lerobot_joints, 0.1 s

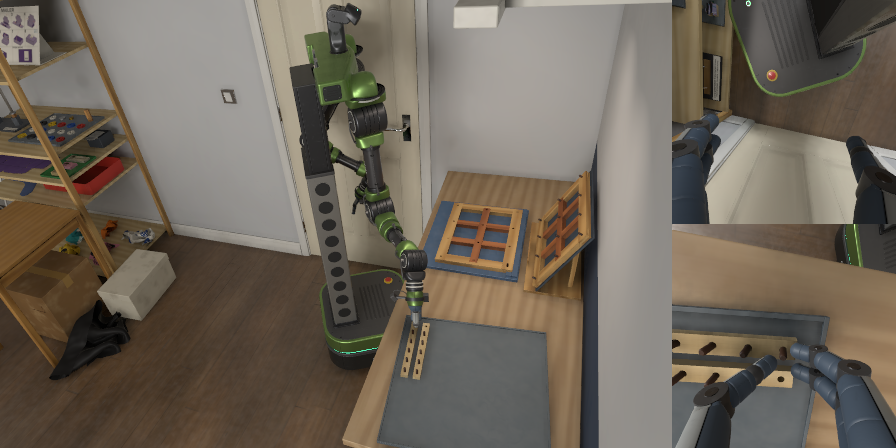R joints 82 1 97 -16 -61 -154, 119 -672 824, 0 0 -100, 25 97 0, 13, tips 0 -16 146, 12 15 147, -12 14 146. L joints -24 -41 103 1 -98 1, 90 215 684, 7 -3 -100, -92 39 -7, 126, tips 0 75 145, 12 -74 147, -12 -74 147. Torso joints 670. Base. Camera -142 -1860 2205, 2 80 -60, 98 -13 -13
{"right_j1.pos": 81.7, "right_j2.pos": 0.7, "right_j3.pos": 97.3, "right_j4.pos": -16.2, "right_j5.pos": -61.4, "right_j6.pos": -154.3, "right_grip.pos": 10, "right_thumb_x.pos": 0.0, "right_thumb_y.pos": -15.7, "right_thumb_z.pos": 145.7, "right_index_x.pos": 11.5, "right_index_y.pos": 15.0, "right_index_z.pos": 146.7, "right_middle_x.pos": -11.5, "right_middle_y.pos": 13.9, "right_middle_z.pos": 146.1, "left_j1.pos": -24.0, "left_j2.pos": -41.4, "left_j3.pos": 103.5, "left_j4.pos": 0.6, "left_j5.pos": -97.7, "left_j6.pos": 1.0, "left_grip.pos": 100, "left_thumb_x.pos": 0.0, "left_thumb_y.pos": 75.2, "left_thumb_z.pos": 145.4, "left_index_x.pos": 11.5, "left_index_y.pos": -74.1, "left_index_z.pos": 146.5, "left_middle_x.pos": -11.5, "left_middle_y.pos": -74.1, "left_middle_z.pos": 146.5, "t1.pos": 670.1, "forward.pos": 0.0, "left.pos": 0.0, "turn_left.pos": 0.0}

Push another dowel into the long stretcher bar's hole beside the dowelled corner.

{"right_j1.pos": 81.7, "right_j2.pos": 0.8, "right_j3.pos": 97.2, "right_j4.pos": -16.2, "right_j5.pos": -61.3, "right_j6.pos": -154.3, "right_grip.pos": 3, "right_thumb_x.pos": 0.0, "right_thumb_y.pos": -9.7, "right_thumb_z.pos": 145.7, "right_index_x.pos": 11.5, "right_index_y.pos": 10.0, "right_index_z.pos": 146.7, "right_middle_x.pos": -11.5, "right_middle_y.pos": 9.9, "right_middle_z.pos": 147.1, "left_j1.pos": -24.0, "left_j2.pos": -41.4, "left_j3.pos": 103.5, "left_j4.pos": 0.6, "left_j5.pos": -97.7, "left_j6.pos": 1.0, "left_grip.pos": 100, "left_thumb_x.pos": 0.0, "left_thumb_y.pos": 75.2, "left_thumb_z.pos": 145.4, "left_index_x.pos": 11.5, "left_index_y.pos": -74.1, "left_index_z.pos": 146.5, "left_middle_x.pos": -11.5, "left_middle_y.pos": -74.1, "left_middle_z.pos": 146.5, "t1.pos": 670.1, "forward.pos": 0.0, "left.pos": 0.0, "turn_left.pos": 0.0}
